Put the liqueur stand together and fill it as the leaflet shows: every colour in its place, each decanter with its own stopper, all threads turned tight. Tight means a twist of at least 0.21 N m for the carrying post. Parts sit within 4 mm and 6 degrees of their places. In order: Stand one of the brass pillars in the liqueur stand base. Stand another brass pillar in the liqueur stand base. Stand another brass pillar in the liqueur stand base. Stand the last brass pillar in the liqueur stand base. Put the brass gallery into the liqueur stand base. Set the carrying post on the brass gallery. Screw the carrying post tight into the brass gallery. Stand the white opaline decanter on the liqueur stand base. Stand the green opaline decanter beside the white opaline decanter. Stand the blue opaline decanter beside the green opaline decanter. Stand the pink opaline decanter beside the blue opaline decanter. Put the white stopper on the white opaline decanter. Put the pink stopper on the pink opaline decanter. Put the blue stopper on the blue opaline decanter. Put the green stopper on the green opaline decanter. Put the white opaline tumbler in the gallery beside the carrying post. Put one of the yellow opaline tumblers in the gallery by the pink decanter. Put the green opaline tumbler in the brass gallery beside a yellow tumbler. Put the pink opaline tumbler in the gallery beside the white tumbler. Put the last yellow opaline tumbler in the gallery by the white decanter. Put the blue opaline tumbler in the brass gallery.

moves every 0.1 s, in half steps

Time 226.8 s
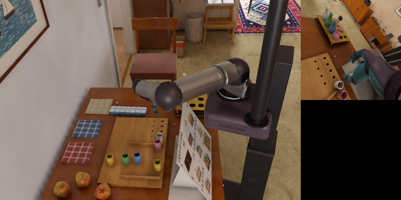C537 R499750558500600501589500546049t515515624i524578625m506579625r490540566l478539560e509657473

R467586411500506500500
R477594436500506500500
R485592459e498560498
R494578479
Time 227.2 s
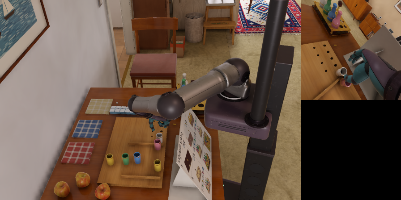C537 R495766547500600501590499543049t515515624i524578625m506579625r490540566l478539560e511666469

R499562492
R502536498
R502516500
hold
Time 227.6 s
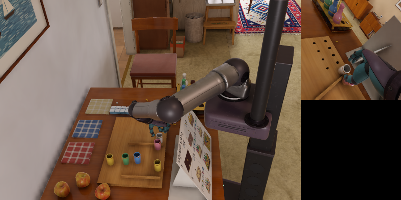C537 R495772547500600501590500543049t515515624i524578625m506579625r490540566l478539560e510671470

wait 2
R502520502t500512500i500488500m500489500
R502538502
R502542502t500511500m500489500
R502530500t500504499i499499500m500499500
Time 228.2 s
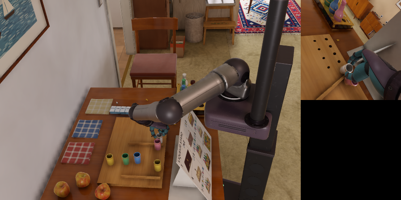C537 R495777547500600501590500543029t515525625i524568625m506569625r490540566l478539560e509674471

Rt500506498i499498499m500498499r500501498l501500498
R502508500t501510497i499497499m500497498r500500497
Rt500509498i500496499l501501497
Ri500495499m500495498r500500497
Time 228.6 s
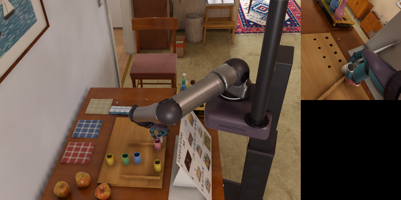C537 R494779547500600501590500543027t515526624i524568625m507569624r490540563l479540557e509676472

Rm500495499r500500497l501500498
Rl500500498
Rr500500497l500500498
R502496500e502504498
R504476502r500501497l500501498e507490491
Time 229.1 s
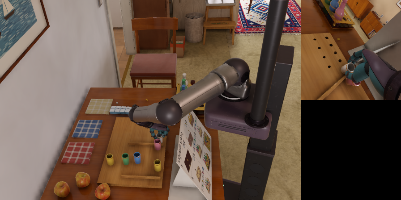C537 R495779547500600501590500543027t515526624i524567625m507569625r490540559l479540554e509676472

R504448504500498500500e509474487
R505412512500496500500
R508390523500494500500t501510498m499495499r500501498l500501498
R515380543500488500500
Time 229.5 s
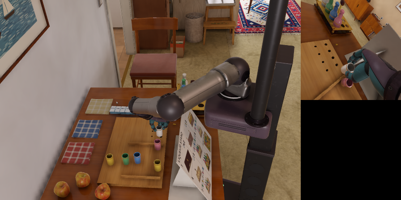C537 R495767548500600501589500545027t515526624i524567625m507569625r490541557l478541552e511668469

R521384560500484500500e504432502
R528396580500476500500i499495499r500502499e499444510
R537410593500472498500e492454519
R544428606500468498500e484458531
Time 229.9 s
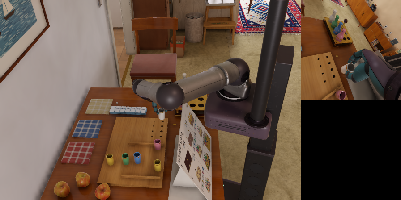C537 R499748561500600500583500556027t515526624i524567625m506569625r490543556l478542551e510657471

R553442613502466500500e476462546
R559458617502464500500
R567470618502462500500
R575482616502460500500
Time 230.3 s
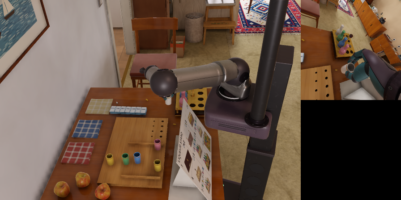C537 R508739581500600500569500572027t515526624i524567625m506569625r490543556l478542551e506649481

R581490615502460500500
R588494609502462500500
R590498605500462500500
R587500593500464500500
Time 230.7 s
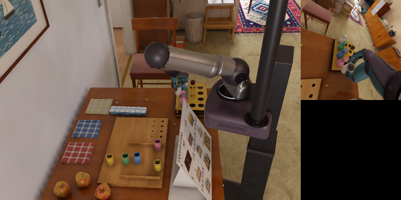C537 R523738600500600499550500586027t515526624i524567625m506569625r490543556l478542551e501634505

R584500581500468500500
R581500571502470500500t500509498
R581500565502472500500
R579502562502472502500e616426680
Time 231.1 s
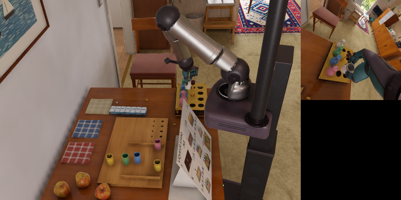C537 R539739615501600499531500595027t515526624i524567625m506569625r490543556l478542551e512614541

R581514563502472502500e611462665
R586538559502470502500e606498663
R580568552500472502500
R567596539500478502500
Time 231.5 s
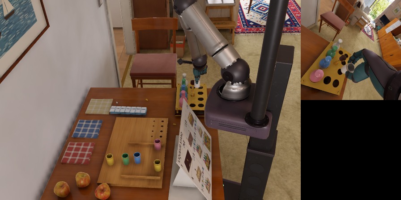C537 R553746625501600500514500599027t515526624i524567625m506569625r490543556l478542551e530611570

R548608526500484502500
R531608512
R518592505
R508574501500498500500
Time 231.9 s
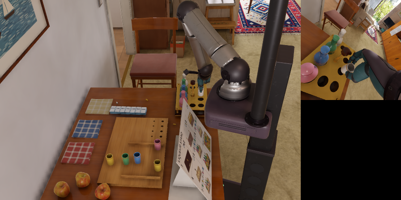C537 R558764628500600500509500600027t515526624i524567625m506569625r490543556l478542551e535628588

R504548498
R502526498
R502508498
Rt500509498m500494498
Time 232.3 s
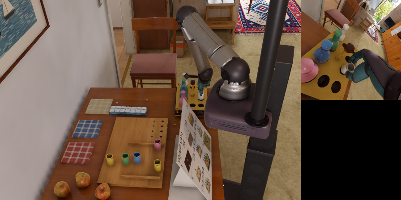C537 R558769628500600500508500600027t515526624i524567625m506568625r490543556l478542551e534634591

hold
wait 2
R500502496
R500504496
R500508496
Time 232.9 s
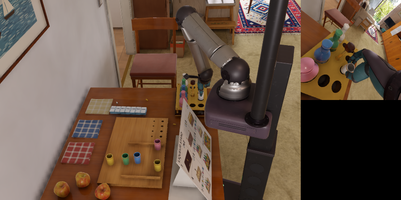C537 R558770628500600500508500600027t515526624i524567625m506568625r490543556l478542551e533635591

R502508498
R502510498
R502510498
R502510498
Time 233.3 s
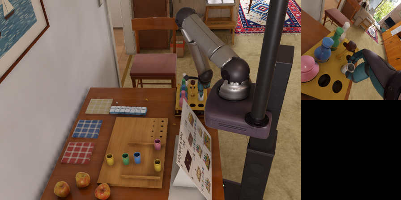C537 R558772627501600500508500600027t515526624i524567625m506568625r490543556l478542551e533637592

R500510500
R502510500
R502512498
R502512498
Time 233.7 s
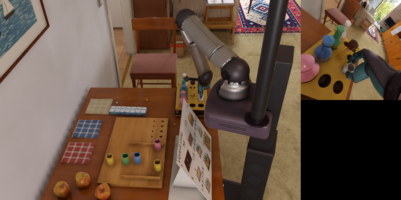C537 R558774628500600500508500600027t515526624i524567625m506568625r490543556l478542551e533639593

R502512498
R500510498
R500510498
R500510498
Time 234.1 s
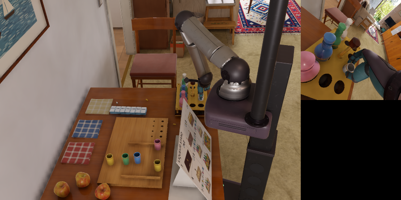C537 R558776627500600500508500600027t515526624i524567625m506568625r490543556l478542551e532641593

R502512500
R502512500
R502512498
R502512498
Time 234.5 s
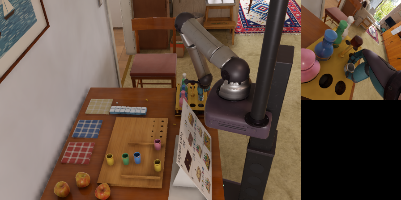C537 R558778628500600500508500600027t515526624i524567625m506568625r490543556l478542551e532643594

hold
R502498498
hold
hold
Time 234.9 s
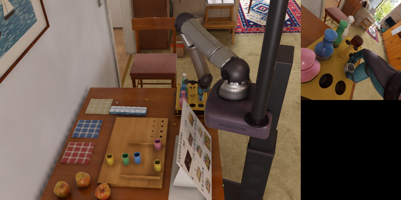C537 R558778628500600500508500600027t515526624i524567625m506568625r490543556l478542551e532644594

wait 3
R500498498t499507499i500497500m500496499
R500496498t500502500i500499500m500499500
R500494498t500499500i500501500m500501500
R502486498t500497500i500503500m500503500
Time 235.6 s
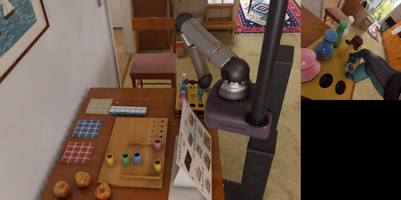C537 R558778628500600500508500600029t514525624i524567625m506569625r490543556l478542551e532643594

R502466498t500495500i500505500m500505500
R502440498t501490500i500510500m500509500r500498504l501498502
R500410500t501492500l500499503
R498388498r500498507l501498506
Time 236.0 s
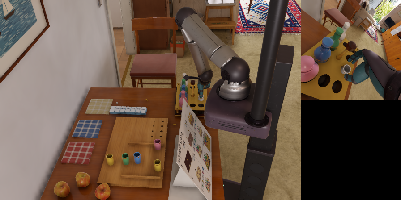C537 R558769628501600500508500600046t515516624i524576625m506577625r490542559l478540553e534634591

R483376489500502502500i500502500r500500504l500499503
R464380477500504500500r500500502l501498503
R435404459500508500500r500500502l501499503
R410432443500510500500
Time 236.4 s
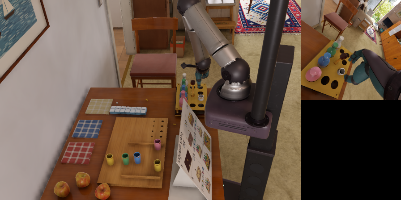C537 R553749625500600500510500599049t515515624i524578625m506579625r490541563l479539557e533614576

R393462429500512500500
R390482421500514500500r500500502l500501501
R392494417500514500500
R398500414500514500500r500499501
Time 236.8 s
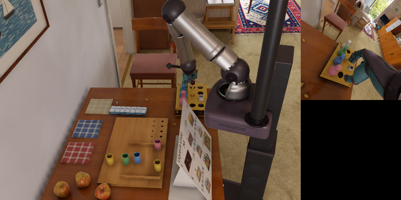C537 R534744612500600500518500598049t515515624i524578625m506579625r490541565l479539559e516613550

R403500412500512500500r500499501
R407500406500512500500
R410498401500512500500e461602254
R412498395500512500500e495612259
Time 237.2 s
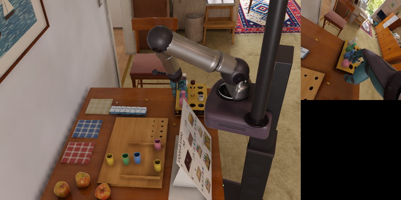C537 R517744596500600500526500597049t515515624i524578625m506579625r490540566l479539560e503626511

R418498389500512500500
R425500384500512500500
R433500380500512500500
R442500377500514500500
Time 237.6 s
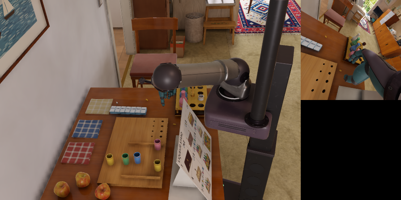C537 R505744578500600500533500595049t515515624i524578625m506579625r490540566l479539560e510643476

R450500374498514500500
R456500370498514500500e579538408
R464500369498512500500e581528420
R470500367500512500500e582524428
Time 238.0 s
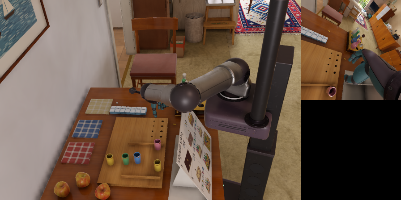C537 R495744553500600501541500591049t515515624i524578625m506579625r490540566l479539560e524651458

R479500364498514500500e577514442
R485500364498514500500
R493502363498514500500
R499504363498512500500
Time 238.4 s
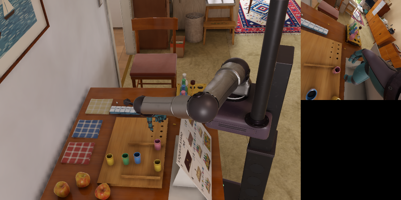C537 R491744529500600501549499587049t515515624i524578625m506579625r490540566l479539560e538653448

R505516366498512500500
R508530372498512500500e552518474
R510560394498512500500e532542480
R508590422
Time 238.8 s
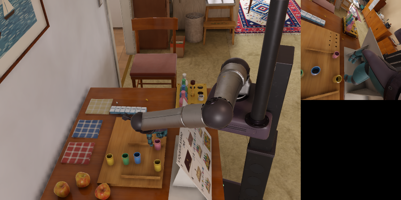C537 R492749506500600501555499583049t515515624i524578625m506579625r490540566l479539560e548656443

R505606458
R503604484498502500500
R502586498
R502568502
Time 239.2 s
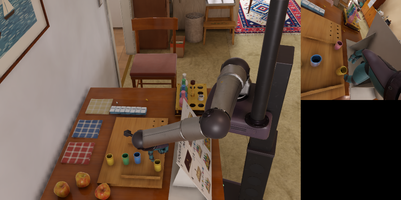C537 R492767500500600501557499582049t515515624i524578625m506579625r490540566l479539560e546667443

R502542502
R502520502
hold
hold
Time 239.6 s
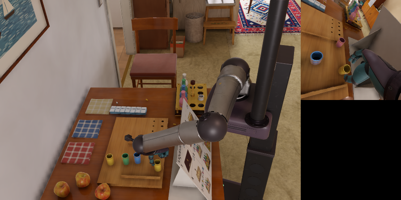C537 R492772501500600500557500582049t515515624i524578625m506579625r490540566l479539560e544670444

hold
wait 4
R502520502t500510500i500491500m500491500e498520502
R502538502t500512500i500488500m500488500e494530504
R502542502t500511500m500489500e496536504
